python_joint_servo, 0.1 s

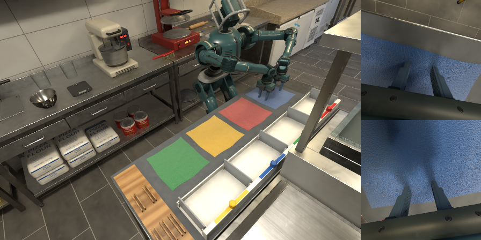R joints 100 16 -112 93 -81 71 159, 452 -36 21, 0 -1 -100, 100 6 0, 41. L joints 97 36 -109 103 -88 74 159, 447 139 18, 0 0 -100, 100 5 0, 40. Torso joints 355. Base. Camera 1090 -1141 876, -64 40 -65, 59 80 -9
right.servo_j([1.751, 0.286, -1.961, 1.617, -1.405, 1.239, 2.780])
right.gripper.move(0.041)
left.servo_j([1.691, 0.629, -1.896, 1.802, -1.532, 1.297, 2.777])
left.gripper.move(0.040)
torso.move(0.355)
base.move(0.000, 0.000, 0.000)

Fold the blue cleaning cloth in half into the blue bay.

right.servo_j([1.747, 0.285, -1.964, 1.615, -1.409, 1.235, 2.780])
left.servo_j([1.686, 0.628, -1.898, 1.801, -1.536, 1.292, 2.777])
base.move(0.000, 0.000, 0.001)
